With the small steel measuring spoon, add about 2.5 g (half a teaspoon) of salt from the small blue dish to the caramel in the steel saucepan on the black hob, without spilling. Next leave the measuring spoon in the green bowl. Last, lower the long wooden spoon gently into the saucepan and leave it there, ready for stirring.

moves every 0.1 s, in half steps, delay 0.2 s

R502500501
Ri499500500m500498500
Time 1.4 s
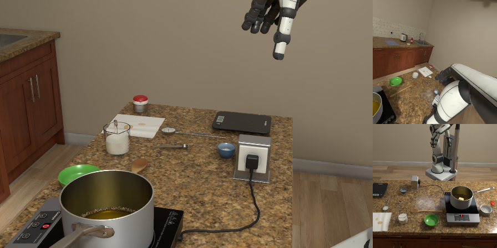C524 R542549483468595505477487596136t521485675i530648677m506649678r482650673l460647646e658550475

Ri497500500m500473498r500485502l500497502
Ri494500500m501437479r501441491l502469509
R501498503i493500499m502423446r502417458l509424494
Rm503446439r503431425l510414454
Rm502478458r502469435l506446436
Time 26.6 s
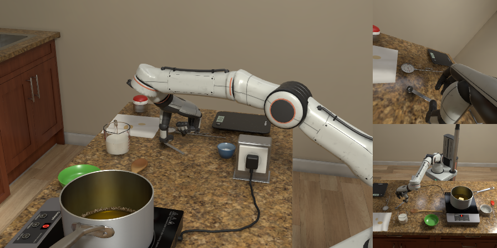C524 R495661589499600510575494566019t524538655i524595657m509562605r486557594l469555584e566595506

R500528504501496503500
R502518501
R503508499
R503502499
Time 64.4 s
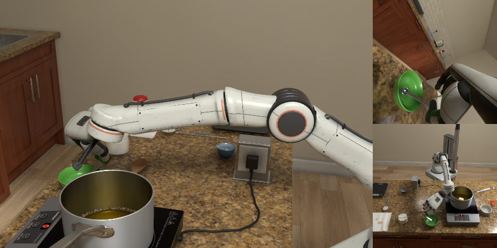C524 R435648539512583555421475556019t524538655i524595657m508562605r486557594l469555584e559590476

R527482504484486492500
R529492504482484492500
R531496505479486493500
R529502504479486493500
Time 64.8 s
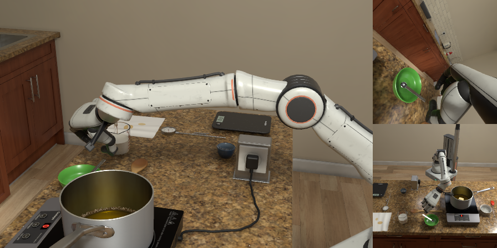C524 R441644539513588546414487549019t524538655i524595657m508562605r486557594l469555584e566581480

R529504504480484495500
R529510504481484498500
R531512505480486500500
R530514507480488500500
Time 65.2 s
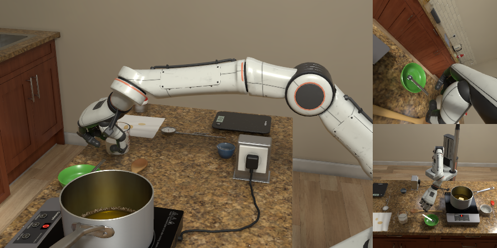C524 R446646539512593534408497540019t524538655i524595657m508562605r486557594l469555584e571575484

R528514506482488501500
R529512504483488503500
R531512505483490503500
R531512505482492505500
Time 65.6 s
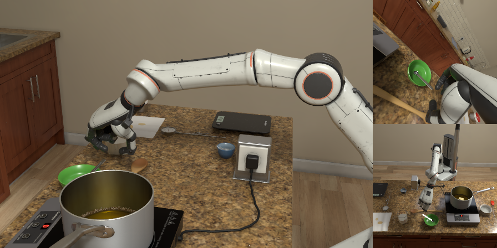C524 R452650540509597523405502531019t524538655i524595657m508562605r486557594l469555584e577571487

R529516504484494506500
R527514504484494506500
R526512505487494505500
R522510506489496504500
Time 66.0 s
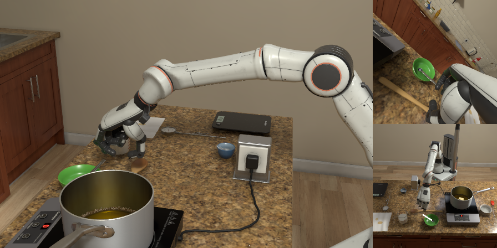C524 R457653540504599512403501525019t524538655i524595657m508562605r486557594l469555584e582568490

R517508501489498504500
R513504501
R510500502497500503500
hold
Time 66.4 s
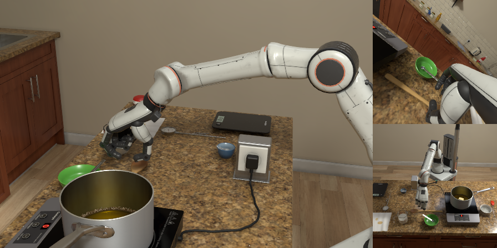C524 R460655541502600506403500523019t524538655i524595657m508562605r486557594l469555584e584567491

hold
hold
hold
R502502490
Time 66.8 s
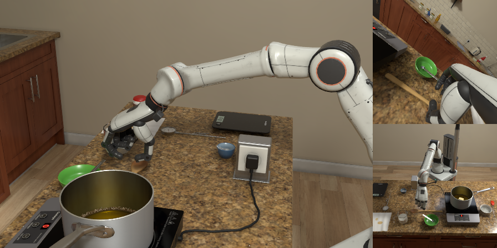C524 R461655541501600505403500522019t524538655i524595657m508562605r486557594l469555584e585566492

R499506478
R495512463500498500500
R493518448
R490524440500498500500
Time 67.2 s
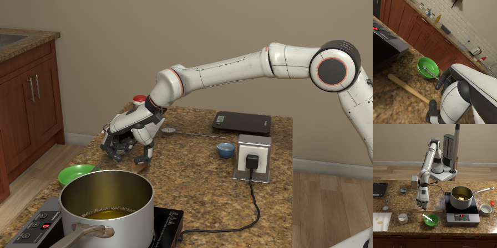C524 R460657537501600505403500522019t524538655i524595657m508562605r486557594l469555584e585566491

R490524436
R491526439500498500500
R492526446500496500500
R494526460
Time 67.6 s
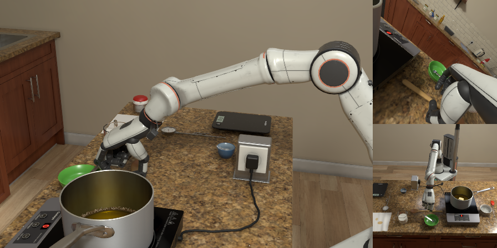C524 R457662524501600505402500521019t524538655i524595657m508562605r486557594l469555584e584566487

R497524474
R501516487498500499500
R502508496
hold
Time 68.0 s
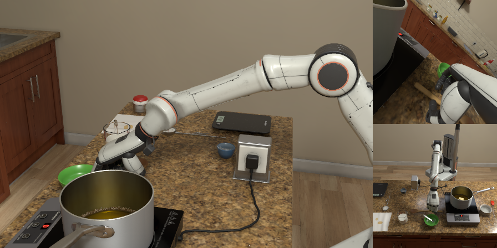C524 R456669517502600505402501519019t524538655i524595657m508562605r486557594l469555584e582566484

hold
R504498500
hold
hold
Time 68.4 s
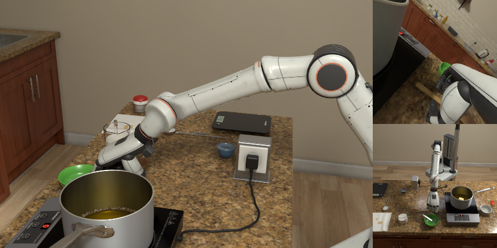C524 R456669516502600505402501519019t524538655i524595657m508562605r486557594l469555584e581567484

hold
hold
R503502499
R503506499
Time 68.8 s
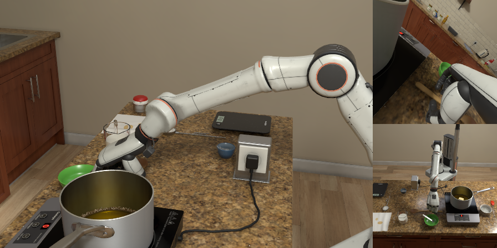C524 R456669516502600505402501519019t524538655i524595657m508562605r486557594l469555584e581567484

R503510499
R502510501
R503510499
R503508499
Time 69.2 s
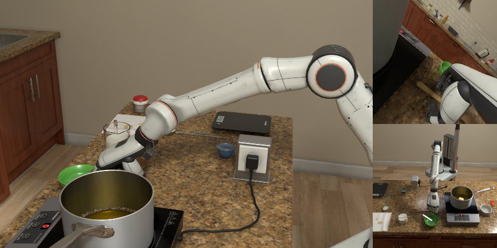C524 R456672516502600505402501519019t524538655i524595657m508562605r486557594l469555584e581567484

R503508499
R503510499
R503496499i500501500
hold
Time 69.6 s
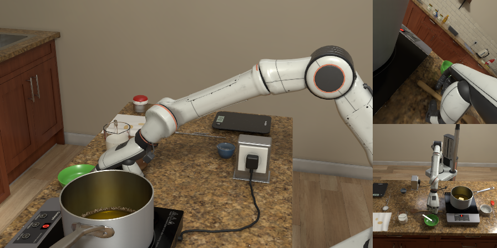C524 R456673516501600505402500519019t524538655i524595656m508562605r486557594l469555584e580568485

hold
hold
hold
hold
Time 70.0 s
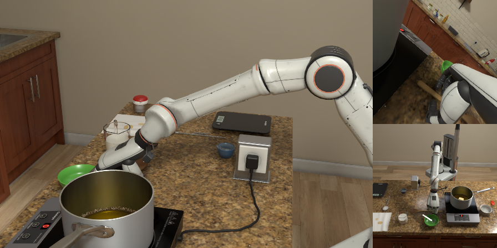C524 R456673516502600505402501519020t524538655i524596656m508562605r486557594l469555584e580568485

Rt500502500i500498500
R504498500t500505500i500495500
hold
Ri500495500
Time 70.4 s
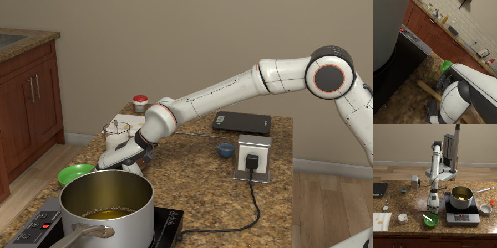C524 R456673516502600505402501519017t524540655i524594656m508562605r486557594l469555584e580568485

Ri500495500
Rt500501500i500495500
Rt500502500i500495500
Rt500503500i501494500
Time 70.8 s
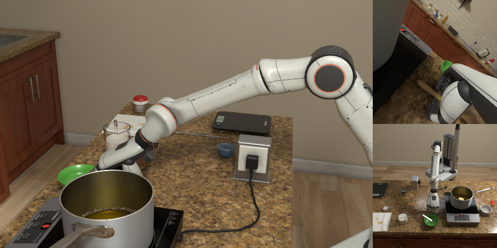C524 R456673516502600505402501519011t524543655i525589657m508562605r486557594l469555584e580568485

Rt500504500i501494500
Rt500504500i501494500
Rt500504500i500494500
Rt500503500i500494500
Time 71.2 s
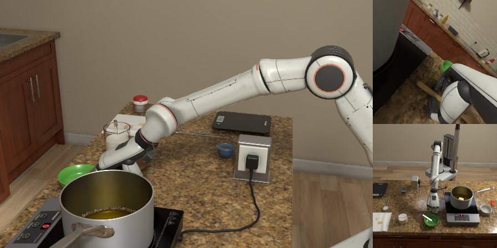C524 R456673516502600505402501519005t524546655i526584657m508562605r486557594l469555584e580568485

Rt500500499i500498499
Rt501502498i501497498m500500498r500500498l501500499
Rt501504497i501495496m500500495r500500496l501501496
Rt501505497r500500496
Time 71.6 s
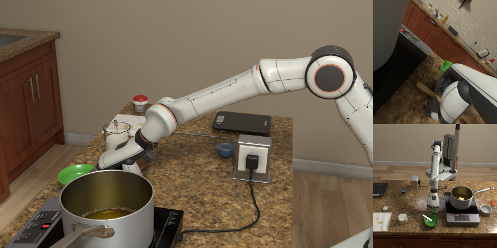C524 R456673516502600505402501519003t524547655i526581657m508562605r486557594l469555584e580568485

Rt501506498i501494498m500500495r500500496l501501496
Rm500500496r500500496l501501497
Rm500500496r500500496l501501497
Rm500500496r500501496l500501497
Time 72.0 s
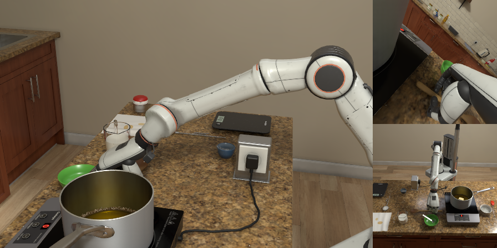C524 R456673516502600505402501519001t525548654i526580657m509562598r486557588l470557579e580568485

Rm500500496r500501496l500501497
Rm500500496r499501496l500501497
Rm500500496r499501496l500501497
hold
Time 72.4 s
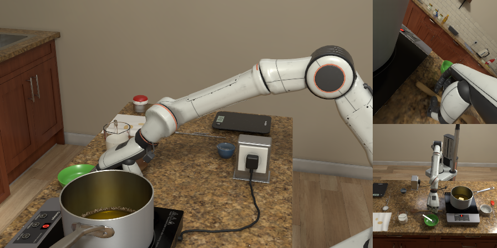C524 R456673516502600505402501519001t525548654i526580657m509562594r486558584l470558575e580568485

R502500501m500502498r500502498l500501498
hold
R503500499
Rt500506498m500501499r499502499
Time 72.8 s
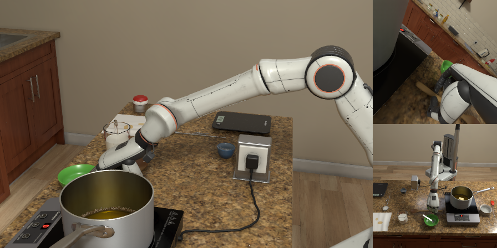C524 R456673516502600505402501519002t525548654i526580657m509563590r486559580l469559573e580568485

hold
hold
R503496499
R502490501502500501500
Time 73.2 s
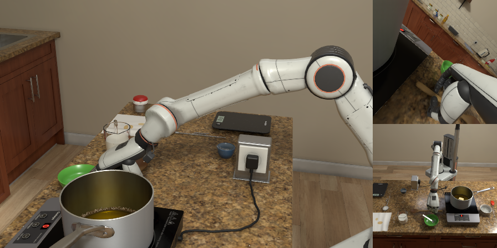C524 R456673516502600505402501519002t524548654i526580657m509564589r485561579l469560572e580568485

R502478501504500500500
R502464501504500500500
R503448503506500501500
R505434504508500502500
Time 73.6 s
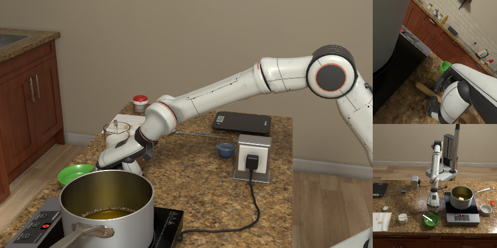C524 R456669517502600507402501519002t524549654i526579657m509564589r485561579l469560572e581567484

R505420503506498501500
R506412501505498503500
R505406498503500503500
R505400494500498504500
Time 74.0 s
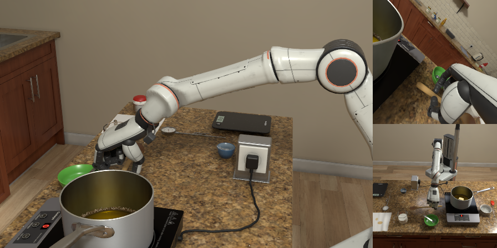C524 R456653518500599512402498519002t524549654i526579657m509564589r485561579l469560572e587562482

R509394491498496508500
R512394488498496510500
R514392484498496510500
R515394483498494508500
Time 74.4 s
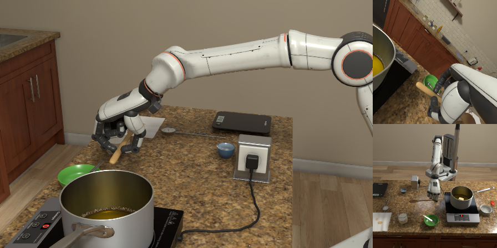C524 R457630516494599511402492517002t524549654i526579657m509564589r485561579l469560572e594558480

R517398477497494507500
R520400472496492509500
R521412459495488506500
R524422447492486503500
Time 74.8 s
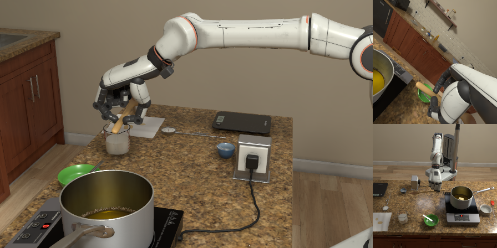C524 R460608511486599509402485512002t524549654i526579657m509564589r485561579l469560572e602554478

R525436432488486501500
R525446421487484500500
R527460413486480498500
R529468408485478495500
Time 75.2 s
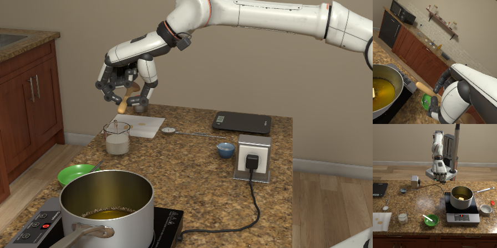C524 R464595499483599502401483504002t524549654i526579657m509564589r485561579l469560572e606552476

R530472406484478492500
R533472405481478493500
R532474407481476493500
R534474408483474494500
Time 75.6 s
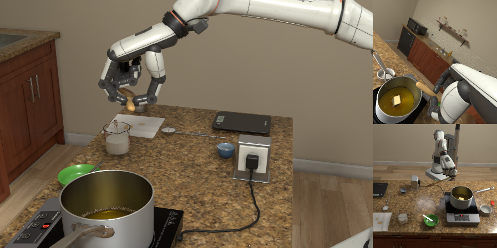C524 R471587475488598487402486488002t524549654i526579657m509564589r485561579l469560572e610551473

R536474409481472493500
R537474411481470493500
R536474413480470495500
R535476415480470495500
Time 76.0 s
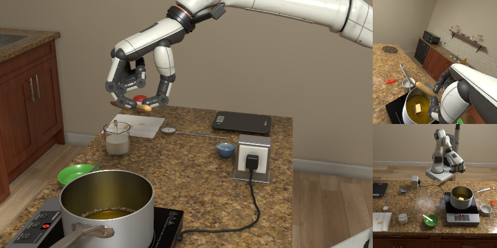C524 R479581454496596473406487469002t524549654i526579657m509564589r485561579l469560572e611550472

R532482422478470494500
R527490431479470493500
R522496448483476494500
R516500461485482495500
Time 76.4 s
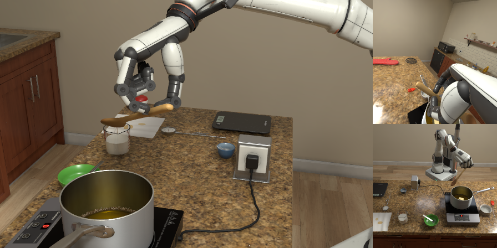C524 R486576436506592461414485451002t524549654i526579657m509564589r485561579l469560572e608551471

R509504476489486495500
R504506486493492497500
R504504495t502506497
hold
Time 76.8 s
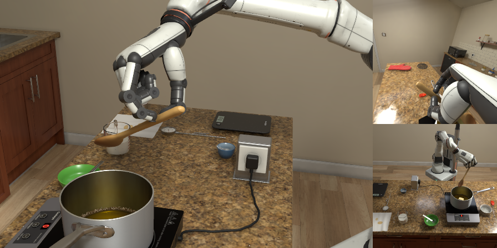C524 R489577429513588455420483443002t524549654i526579657m509564589r485561579l469560572e604552471

R503498499498500499500
hold
hold
hold
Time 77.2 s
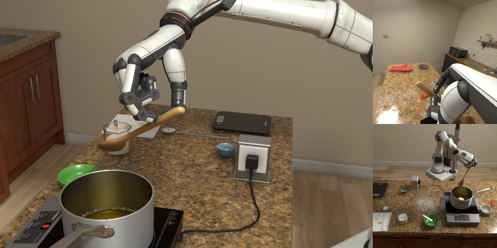C524 R489577429514588454420483443002t525549654i526579657m509564589r485561579l469560572e604552471

hold
hold
hold
hold
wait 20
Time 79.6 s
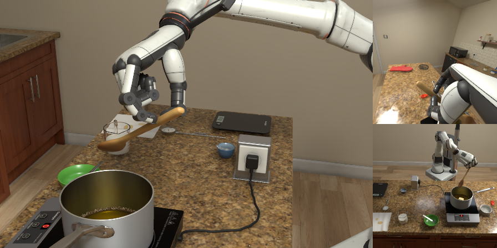C524 R489577429514587454420483443002t525549654i526579657m509564589r485561579l469560572e604552471

hold
hold
hold
hold
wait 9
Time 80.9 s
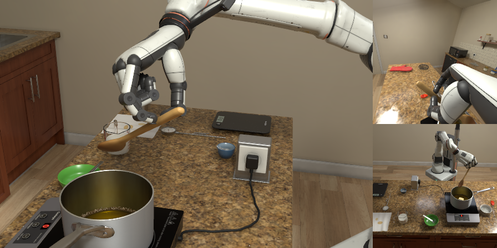C524 R489577429514587454420483443002t525549654i526579657m509564589r485561579l469560572e604552471

hold
hold
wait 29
R501504503
R498512504500498500500
